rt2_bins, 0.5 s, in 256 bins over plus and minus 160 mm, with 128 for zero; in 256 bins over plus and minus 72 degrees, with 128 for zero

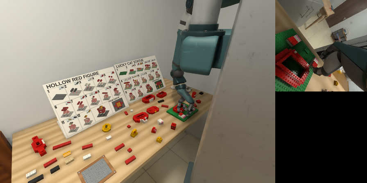R 274 237 47, -27 13 -95, -34 -94 -3, 27, tips 15 18 124, 15 76 126, 6 43 74. Base. Camera -405 129 533, 75 47 -47, 52 -85 -3

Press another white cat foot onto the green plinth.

0 137 149 129 135 105 110 185 128 128 128 128 128 128 128 128 128 128 128 128
